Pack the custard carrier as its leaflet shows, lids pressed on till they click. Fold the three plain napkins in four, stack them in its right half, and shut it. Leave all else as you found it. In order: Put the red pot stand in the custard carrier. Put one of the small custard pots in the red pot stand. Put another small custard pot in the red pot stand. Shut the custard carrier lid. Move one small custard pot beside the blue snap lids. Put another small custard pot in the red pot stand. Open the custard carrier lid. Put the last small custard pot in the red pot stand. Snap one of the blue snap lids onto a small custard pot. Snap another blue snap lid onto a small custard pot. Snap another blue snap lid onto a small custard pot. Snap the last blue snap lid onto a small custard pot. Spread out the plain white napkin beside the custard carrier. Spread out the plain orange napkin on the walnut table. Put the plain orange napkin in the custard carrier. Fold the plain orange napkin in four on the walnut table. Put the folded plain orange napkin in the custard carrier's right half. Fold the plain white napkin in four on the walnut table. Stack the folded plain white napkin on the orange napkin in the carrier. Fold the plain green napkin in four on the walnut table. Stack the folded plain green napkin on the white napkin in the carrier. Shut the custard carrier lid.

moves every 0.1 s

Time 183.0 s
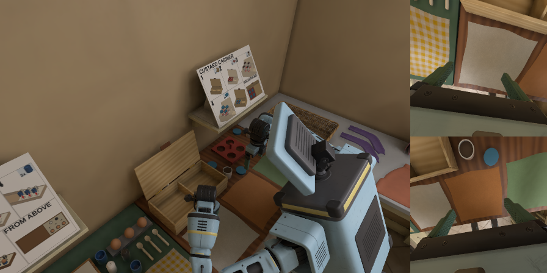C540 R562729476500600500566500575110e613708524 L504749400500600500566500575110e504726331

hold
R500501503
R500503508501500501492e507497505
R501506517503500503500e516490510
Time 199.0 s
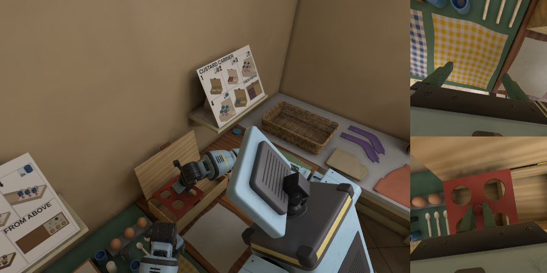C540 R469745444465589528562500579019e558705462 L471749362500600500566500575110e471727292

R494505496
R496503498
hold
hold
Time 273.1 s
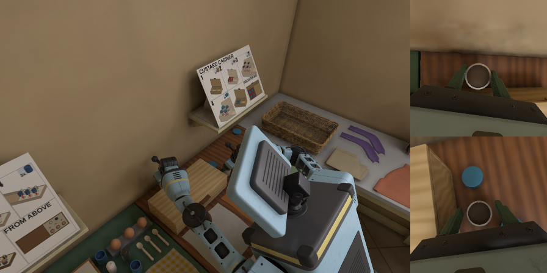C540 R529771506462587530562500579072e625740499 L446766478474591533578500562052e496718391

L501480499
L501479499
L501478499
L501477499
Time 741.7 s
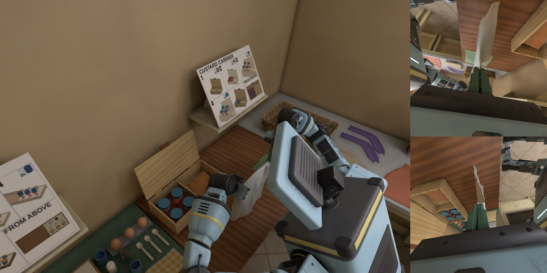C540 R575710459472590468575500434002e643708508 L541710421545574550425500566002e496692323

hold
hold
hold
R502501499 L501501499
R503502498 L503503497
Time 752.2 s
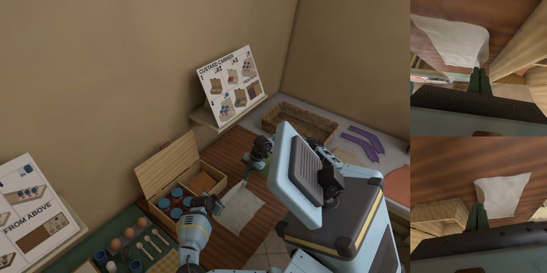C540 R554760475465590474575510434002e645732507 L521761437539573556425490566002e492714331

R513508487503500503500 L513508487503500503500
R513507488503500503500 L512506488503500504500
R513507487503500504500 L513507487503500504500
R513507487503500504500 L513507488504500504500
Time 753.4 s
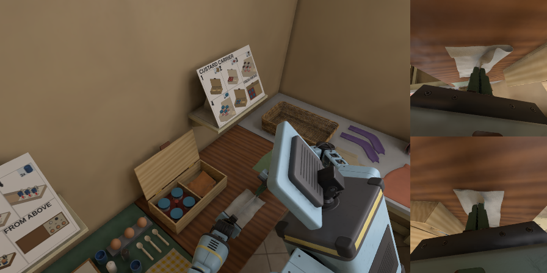C540 R570772460450586487571531437002e662739507 L537773423527570566428469562002e494719316

R508510493502500502500 L508510493502500502500
R507508494 L507509493501500502500
R505506495501500501500 L505506495
R503504497 L503503498
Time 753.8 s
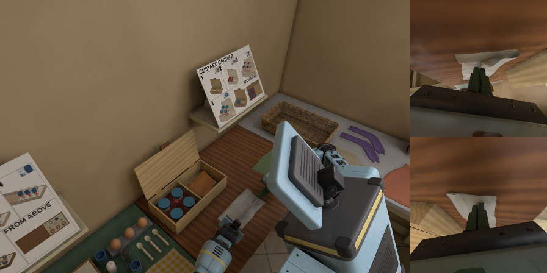C540 R572775458449585488570534438002e665741506 L539776420525570567429466562002e494722314

L501502499
hold
hold
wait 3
R501501499 L501500499501500500500
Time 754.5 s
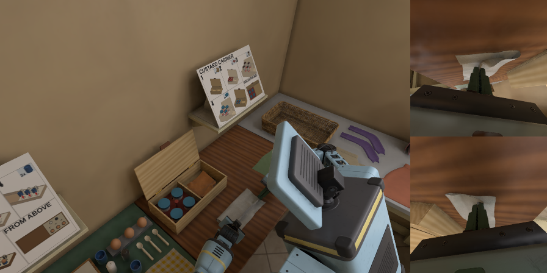C540 R572776458449585488570534438002e665742506 L540776420525570567429466562002e494722314

R502502498 L502501498
R504503496 L503503497
R505503495 L505503496e502509497
R505504495 L505504496e502510496
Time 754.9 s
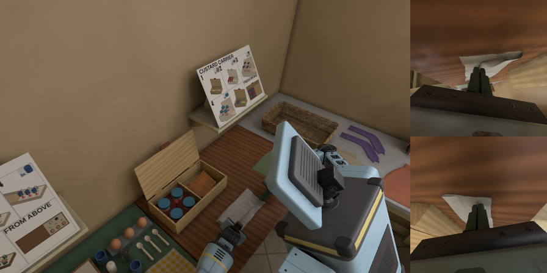C540 R574777456449585488570534438002e666742505 L541778418525569567429466562002e495725313

R505504495 L505504496500500501500e502509497
R504503497 L504503497e502509497
R503503498501500500500 L503503498e501507497
Le500503498
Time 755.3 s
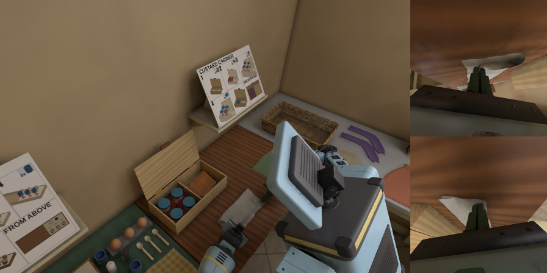C540 R576779455449585489571534438002e667743505 L543779417525569568430465562003e496728312

R501500499
hold
hold
hold
L500500499500500500504
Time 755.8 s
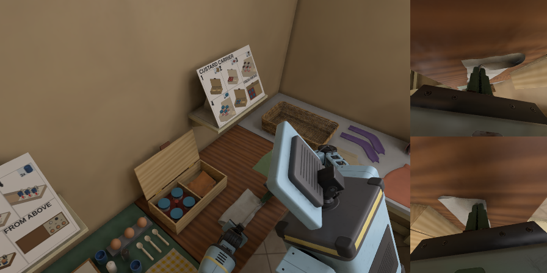C540 R576778455449585489571534438002e667743505 L543779417525569568430465562003e496728312

R500499501500500500514 L500499499500500500507e501503498
R500498501500500500507 L500498500e501503499
R500498500499500500504 L500497499499500499506
R500497500 L500496498
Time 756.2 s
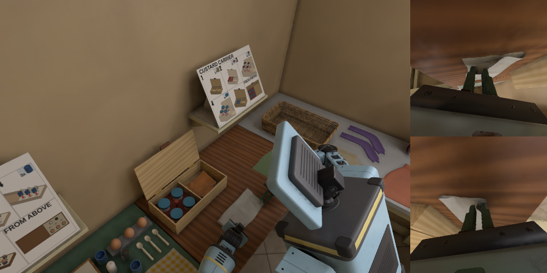C540 R576778455449585488571534438014e667743505 L543778417525570567429466562015e496729311

R501496501499500498505 L498495497498500500505
R503494501498500496500 L497494495497500500500
R504493501496500494504 L496493492497501500503
R504492501496501493500e494490504 L495492490496501500500
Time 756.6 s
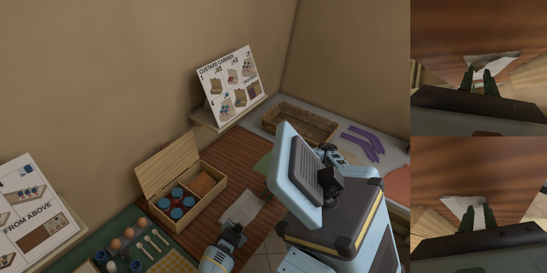C540 R577775455455588485572526436022e666741506 L541775414526573564430469564023e496726309

R503492501496501493503 L496492490496500500503
R502492502496502493500 L496493492496502502500
R500493503496505493503 L497494494495504503503
R497494504497508493500 L499495496495506505500
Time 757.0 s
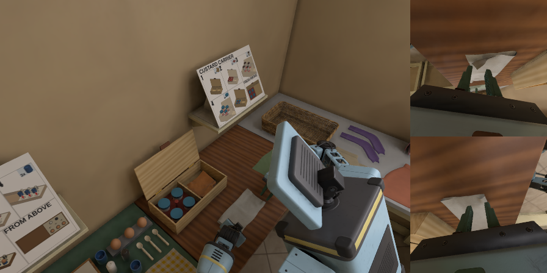C540 R578771456463591482571515431028e663737507 L540772411526578558433471569029e496722308

R494495505497511494503 L502496498495509508503
R492495506498513494500 L503496500495510509500
R491495507498514494504 L503496502496510510503
R491496507498514494500 L502497501496511510500
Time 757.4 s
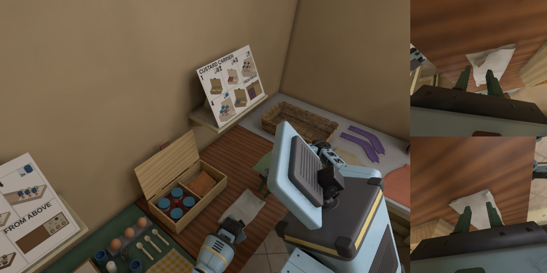C540 R574769459469594485557506418035e656737507 L541770411522584549449467580035e494719314

R491496507499514494500 L502497501495511510503
R491495507499514494500 L503496502495511510500
R491496507498514494506 L503496501495511509500e497487520
R491496507498514494500 L502496501495511509500
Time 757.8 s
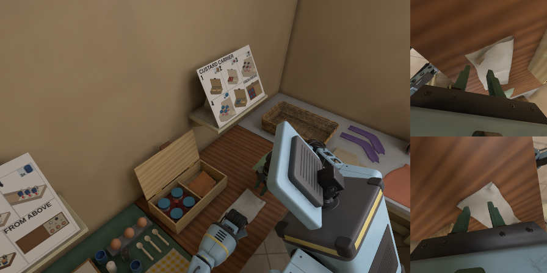C540 R570767462475596489538499407041e649736507 L542769411517591539469468589038e492715323

R492495506499514494503 L502496501496511510505
R492496506499514494500 L502496502496511510500
R491496506499515494500 L503497502495511509503
R490497505499515495500e485493498 L504498503496512508500
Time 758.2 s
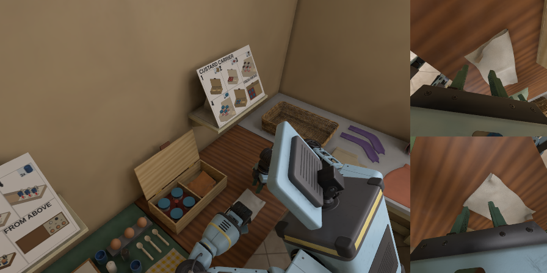C540 R566765464482598492516495401044e642734506 L543767412509595530489471595046e492711332

R490499504499515495504 L505499504496513507500
R490499503500515495500 L505499505496514506500
R490500502500516495500 L506500505496514505504
R489500502500516496500 L506500505496514504500
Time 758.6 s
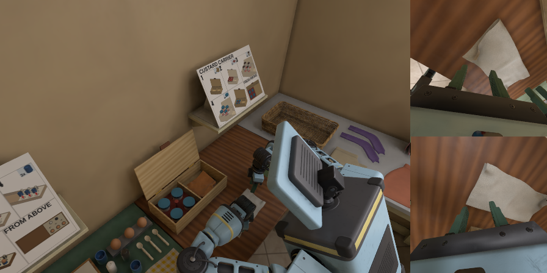C540 R562765465488599495491494401048e635732505 L546767414507597523512477596050e493708341

R489500502500516496505 L506500505496514505500
R489500502500516496500e486491497 L506500505496514505500
R490500502500515496500e487485498 L506500505496514505504
R490499502500515496500e487489497 L505500506496514505500
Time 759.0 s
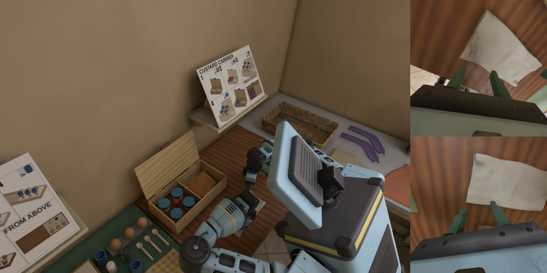C540 R557765466494600497468495406053e629729503 L548767416503599515535484592054e494706350

R490500501500516495504e485494495 L505500506496515505500e506492519
R490501501500516495500e485490495 L506500506496514504500
R489500501500515496500e488488496 L506500506496514504504
R489500498500513497500e486491494 L506500506496512504500
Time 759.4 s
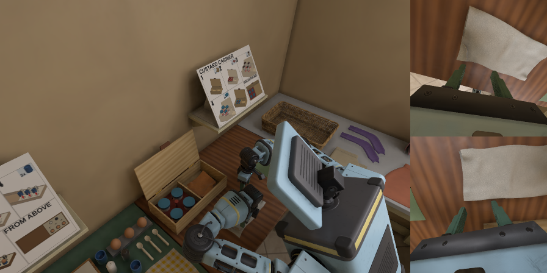C540 R553765467500600497446498416057e622725501 L551767419499600509555493583058e497703358

R488501495500511497504 L507501508497509504500
R487502491500507498500 L508502510498507502500
R486503487500504499500 L509502511499505501504
R486503485500503500500 L509502511
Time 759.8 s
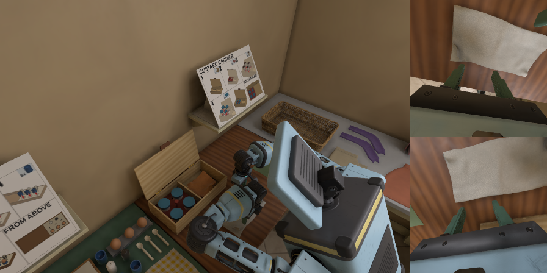C540 R547766462503600497438500422061e615724497 L554768424497600506563497578062e500703366

R486503484500502500504 L509502511500502501500
R486503484500502500500 L509503512499502501500
R486503484500502500500 L510503512499502501503
R486503486500502500500 L509502511499502501500
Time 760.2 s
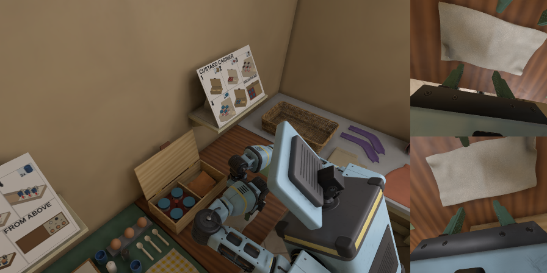C540 R541768455503600497435500424065e608724492 L558769429496600505565499576065e504703373

R488503487 L507502510
R491502490499501500500 L505502507500501500500
R495501494 L504501504
R498500497 L502500502
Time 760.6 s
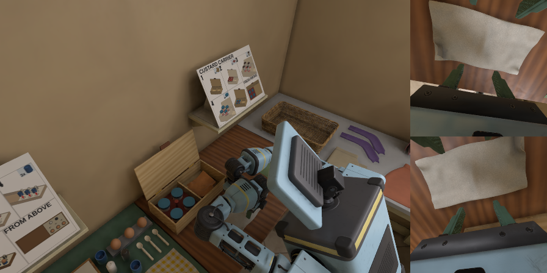C540 R537768451504600496434499425065e604725489 L560769431495600504566500575065e506704377

hold
hold
R500503499500500500503 L500503501
R502505498 L500505501499500500503
R503509497 L500509501499500499500
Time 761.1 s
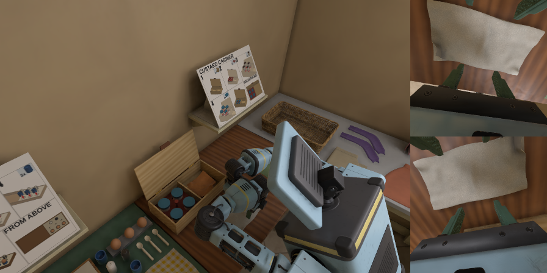C540 R538769450503600496434499425068e604725489 L560771432496600504566500575068e507704378

R504511496500500499500 L501511501499500499500
R505513495 L500513502498500499500
R505512495 L501513502e501506503
R504512496500500499503 L501512501499500498500e501505502
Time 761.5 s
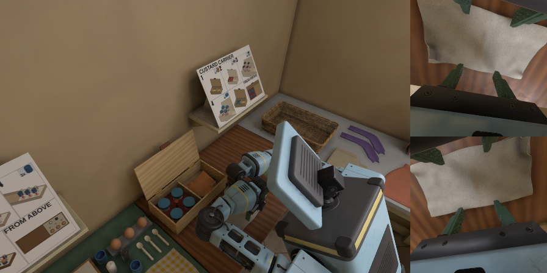C540 R539775449504600496434500425068e605728489 L561776432497600502566501575068e507708379

R504512496 L501511501499500498503
R503510496 L500509501
R502507498 L500507501
R501505500 L500505500
